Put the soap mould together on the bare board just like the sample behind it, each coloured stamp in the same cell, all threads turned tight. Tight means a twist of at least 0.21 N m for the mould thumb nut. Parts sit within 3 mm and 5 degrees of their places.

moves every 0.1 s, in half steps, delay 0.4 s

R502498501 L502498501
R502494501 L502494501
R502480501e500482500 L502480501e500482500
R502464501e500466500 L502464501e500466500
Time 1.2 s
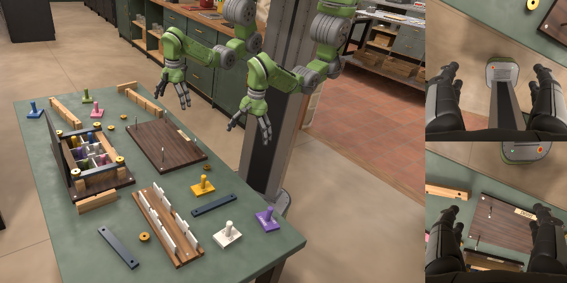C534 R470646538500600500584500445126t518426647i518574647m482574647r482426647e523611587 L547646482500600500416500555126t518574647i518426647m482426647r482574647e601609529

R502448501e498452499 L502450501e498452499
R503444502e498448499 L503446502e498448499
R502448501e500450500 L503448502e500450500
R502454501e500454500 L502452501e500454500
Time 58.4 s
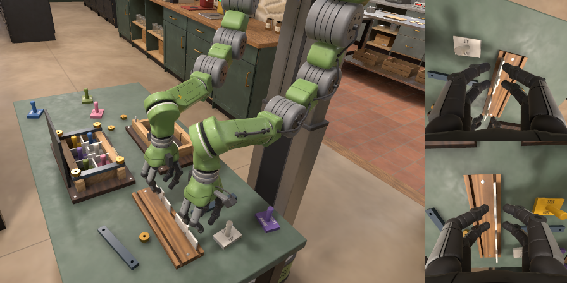C534 R475657418500600500583500555024t519480647i518520647m482520647r482480646e507592489 L505652380500600500431500428019t518518647i518482647m482482647r482518647e560600434

R501538503t500500501i500501501m500501501r500499501
R502532504t500498502i500504502m500504502
R501518503t500497502i500503503m500503503r500496503
R501508503t500504501i500497501m500497501r500503501
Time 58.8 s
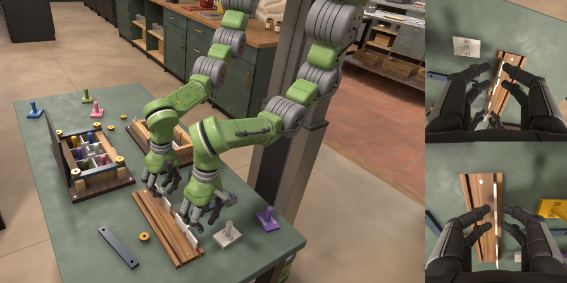C534 R475662417500600500583500555015t519484646i518515646m482515646r482485645e507593488 L505652380500600499431499428019t518518647i518482647m482482647r482518647e560600434

Rt500505500
Rt500505500i500494500m500494500r500505500
Rt500506500i500494500m500494500r500505500
Rt500505500i500494500m500494500r500505500
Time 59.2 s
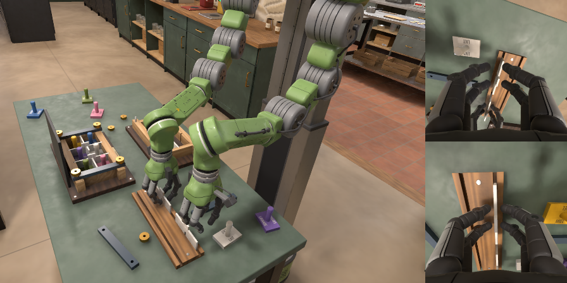C534 R475668417500600500583500555015t519484647i518515647m482515647r482484647e507595488 L505652380500600499431499428019t518518647i518482647m482482647r482518647e560600434

Rt500503500i500497500m500495500r500505500
Rt500505497i500492496m500492496r500507497
Rt500513493i500480489m500480489r500519490
Rt500521488i500469481m500470481r500529482
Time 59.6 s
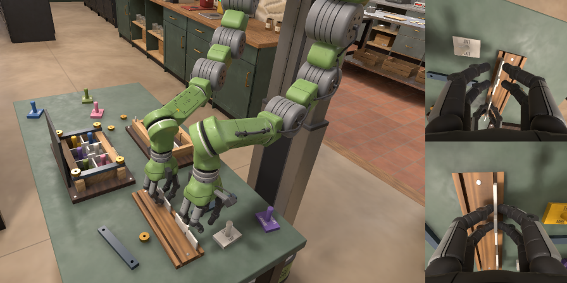C534 R475668417500600500583500555003t519490647i518509647m482509647r482490647e506595488 L505652380500600499431499428019t518518647i518482647m482482647r482518647e560600434

Rt500522487i500468480m500469480r500531480
Ri500469480r500530481
R501496503
R501484503t500521488
R501472506 L499498504t500502500i500498500m500498500r500502500
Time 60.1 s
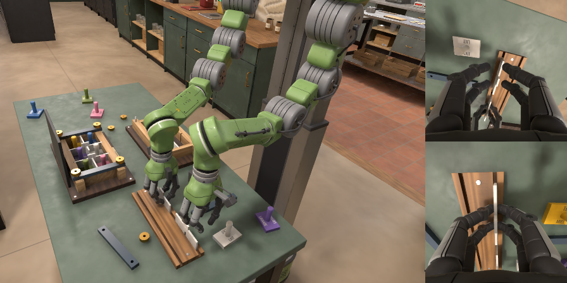C534 R475669417500600500583500555000t519492646i518507646m482507647r482492646e506595488 L505652380500600499431499428019t518518647i518482647m482482647r482518647e560600434

R501458510500504500500 L491502511500506500500
R499448519500510500500 L478508519500516500500t500502500m500498500
R499442540500524500500 L464512529500526500500
R498440568501538498500 L456514533500532500500
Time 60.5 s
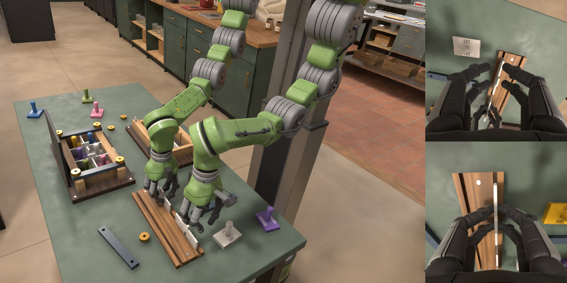C534 R475668417500600500583500555000t519493646i518507646m482507646r482492646e507595488 L505652380500600499431499428019t518518647i518482647m482482647r482518647e560600434

R495440600501558498500 L465512527500524500500
R494442624503574499500 L482512517500514500500
R495450641503584499500 L493508510
R496458646504586498500 L499504504
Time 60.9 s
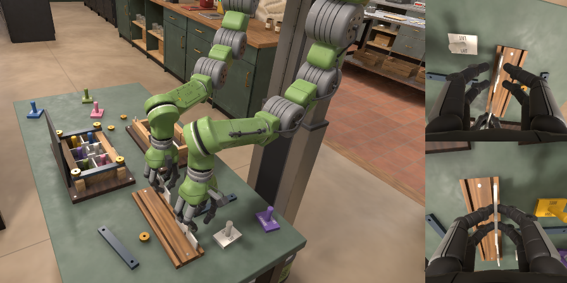C534 R475658421500600499587501549000t519493646i518507646m482507646r482492646e508595492 L501653383500600500424500435023t518520647i518480647m482480647r482520647e558601434

R496472646504586498500
R496486646504588498500
R494502643504586498500e543508584
R495512634504582498500e548500576 Le498498499
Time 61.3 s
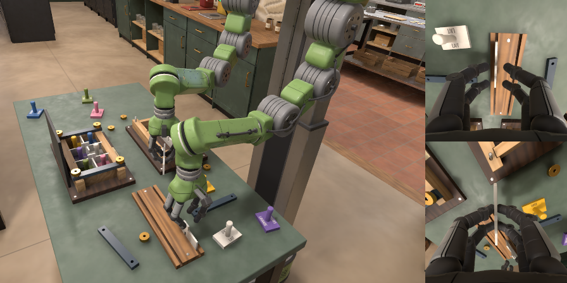C534 R474646444499600498600501503000t519493646i518507646m482507646r482492646e513600510 L496656386500600500417500445024t518520647i518480647m482480647r482520647e555601435

R497520613504568498500
R499528588503552499500
R499530555503532499500
R500532529503518499500
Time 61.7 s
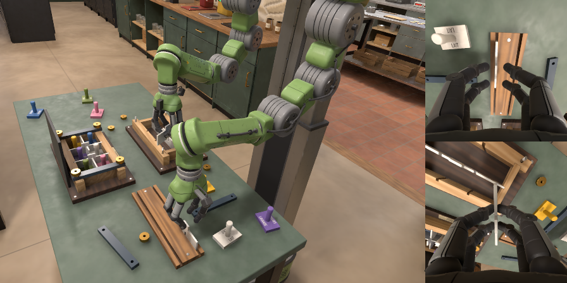C534 R473643473500600498584499446000t519493646i518507646m482507646r482492646e521603530 L496656386500600500417500444024t518520647i518480647m482480647r482520647e555601435

R499528512
R499524504
R502516501502500501500
R503510502
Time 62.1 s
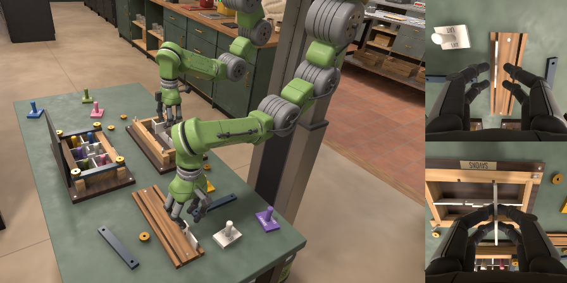C534 R472647491500600498558499419000t519493646i518507646m482507646r482492646e529606540 L496656386500600500417500444024t518520647i518480647m482480647r482520647e555601435

hold
hold
hold
hold
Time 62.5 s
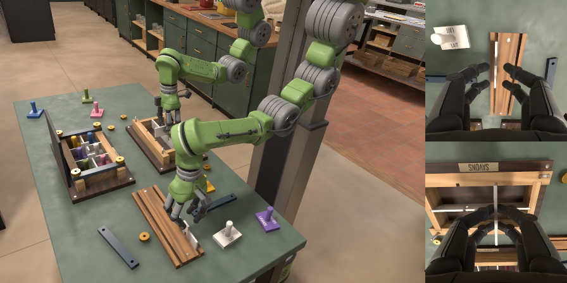C534 R472653493501600500555500417000t519493646i518507646m482507646r482492646e530608540 L495657386500600500417500444024t518520647i518480647m482480647r482520647e555601435

hold
R501500498
L503500499
hold
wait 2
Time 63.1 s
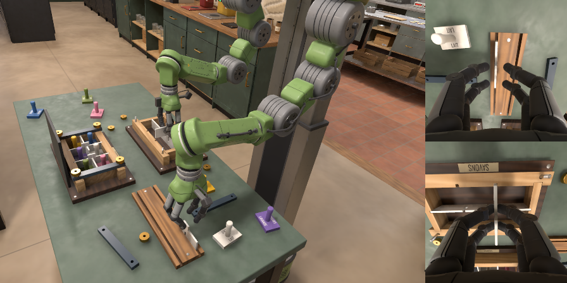C534 R472653493500600500555500417000t519493646i518507646m482507646r482492646e530608541 L496656386500600500417500444024t518520647i518480647m482480647r482520647e555601435

hold
hold
R502500501
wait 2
R501502498
R501506498499498502500 L502498501
R503514499
R502518501
R502516501
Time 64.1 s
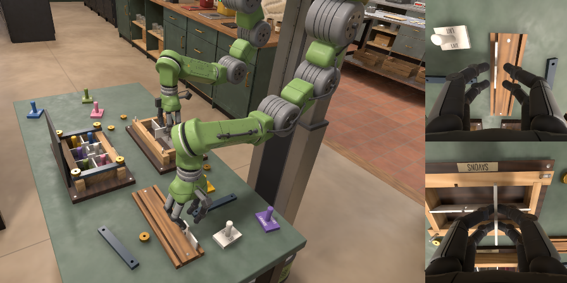C534 R472653492500600500555500417000t519493646i518507646m482507646r482492646e530608540 L496657386500600500417500444024t518520647i518480647m482480647r482520647e555601435

R502512501
hold
hold
hold
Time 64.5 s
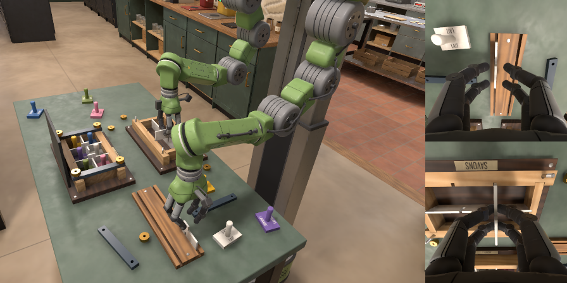C534 R472656492500600500556500417000t519493646i518507646m482507646r482492646e530610541 L496657386500600500417500444024t518520647i518480647m482480647r482520647e555601435

R502502501
R502508501
R502514501
R502518501498500499500
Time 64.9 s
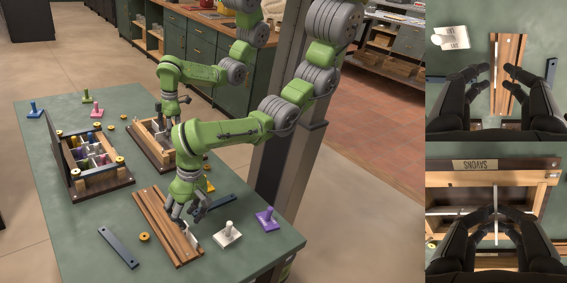C534 R472658492500600500556500417000t519493646i518507646m482507646r482492646e530610541 L496657386500600500417500444024t518520647i518480647m482480647r482520647e555601435

R502516501
R503512502
hold
L502498501
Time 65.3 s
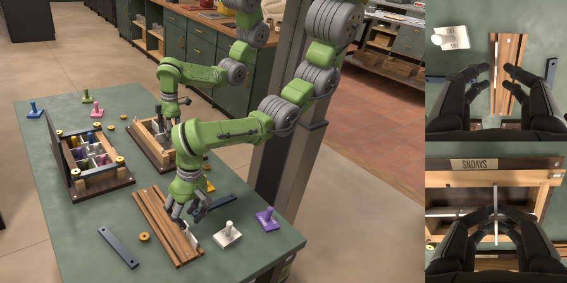C534 R472660492500600500556500417000t519493646i518507646m482507646r482492646e530611541 L496657386500600500417500444024t518520647i518480647m482480647r482520647e555601435

R503500499
hold
L502500501t500497500i500503500m500503500r500497500
R503506499 L501504503t500496499i500506498m500506498r500494498
R503512499 L499512504499502502500t500498500i500502500m500502500r500497500
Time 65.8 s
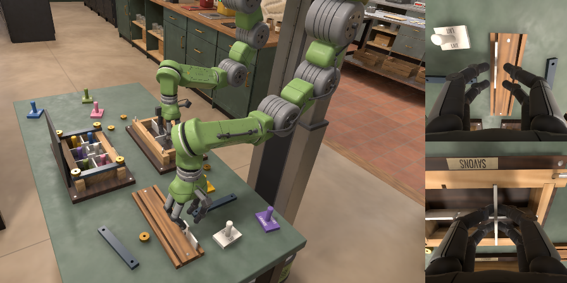C534 R472662492500600499556499417000t519492646i518507646m482507646r482492646e531612541 L496657386500600500417500444024t518520647i518480647m482480647r482520647e555601435

R503516499 L501524503t500496499i500506498m500506498r500494498
R503514499t500516492i500476486m500476486r500523487 L502534501t500492497i500511496m500510496r500489496
Rt500506497i500491496m500491496r500509496 L502540501t500500501i500499501m500499501r500501501
R503504499t500499500i500501500m500501500r500499500 L502538501t500503501r500504502
Rt500499500i500501500 L502530501
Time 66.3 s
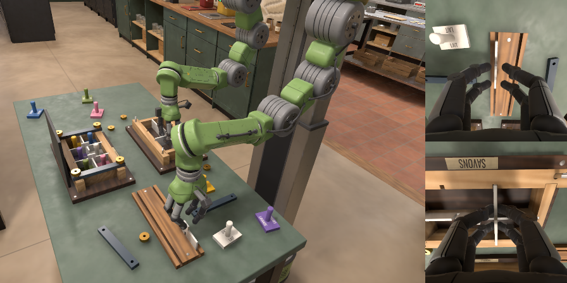C534 R472663492500600499556499417000t519492646i518507646m482507646r482492646e531612541 L495658387500600500417500445017t518517646i518484646m482484646r482516646e556601435

Rt500499500i500502500m500502500r500499500 L502518501t500498501i500501501m500501501r500499501
Rt500499500i500502500m500502500r500499500 L502508501t500495500i500505500m500505500r500495500
R502498501t500495500i500507500m500507500r500495500
R502486501t500491499i500508500m500509500r500492499 Lt500494500i500506500m500505500r500494500
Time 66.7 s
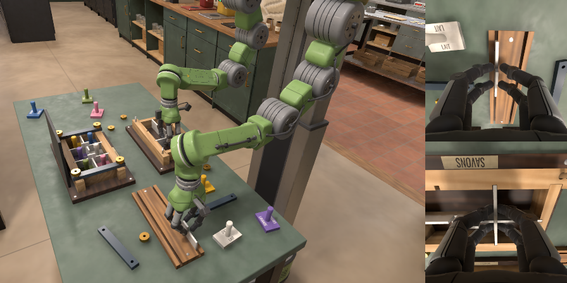C534 R472665492500600499556499417001t519491646i518508647m482507647r482490646e531613541 L495665387500600499416499445012t518515646i518487646m482486646r482514646e556604435

R502474501i500507500 Lt500495500i500505500m500505500r500495500
R501462503t500497500r500496500 Lt500495500i500505500m500505500r500495500
R499454502i500502500 Lt500499500i500501500m500503500r500497500
R489448502 Lt500491496i500513494m500512494r500488494
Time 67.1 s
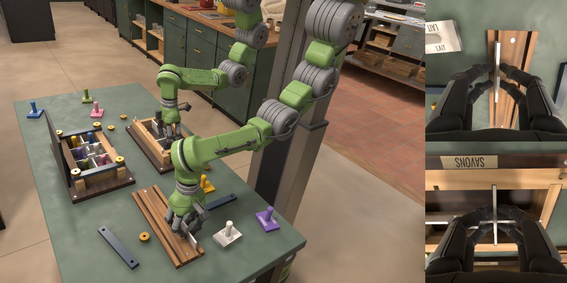C534 R472665492500600499556499417006t519488647i518511647m482510647r482488647e531613541 L495668387500600499416499445008t518512647i518488647m482488647r482512647e556604435

R476448503 Lt500483491i500524486m500523487r500476486
R450452507502502501500 Lt500477486i500533479m500532479r500468479
R425456512502504501500 Lt500478487i500531480m500530481r500470481
R398460526501506498500 Lt500479488i500531481
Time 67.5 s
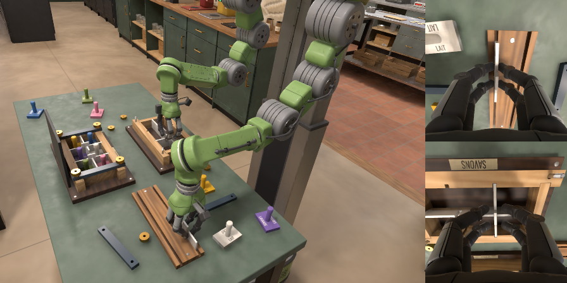C534 R472658492500600499556499417020t519482646i518517647m482518647r482481646e530611541 L495668387499600499416499445002t519509647i518490648m482490647r482509648e556604435

R386466544500508500500 L502498501
R393476570500510500500 L502488501
R409486596502510501500 L501478503
R438498618501508503500 L501466506
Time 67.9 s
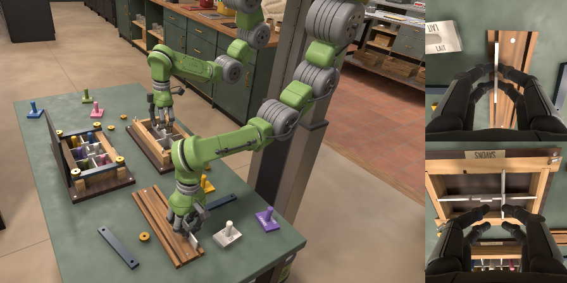C534 R463649493500600499555500417019t519482646i518518647m482518647r482481646e524606536 L495668387499600499416499445000t519507646i518492646m482492646r482507646e556604435

R463508631501508503500 L500458514500504500500
R487522638501508503500 L494454534500512500500
R501534638502508501500 L487454556501520498500
R509546638502508501500 L478454587501532498500
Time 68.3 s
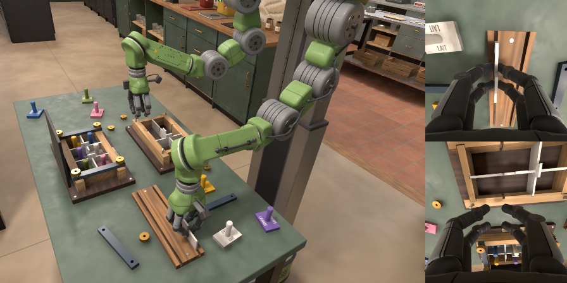C534 R441644506501600499550499413019t519482646i518518647m482518647r482481646e510602533 L495666387499600499416499445000t519507646i518492646m482492646r482507646e556604435

R506548634502508501500 L471454608501540498500
R504548620502508501500 L466454626501546498500
R501540599503506499500 L464454633500548500500
R499530569503504499500 L464458637500550500500
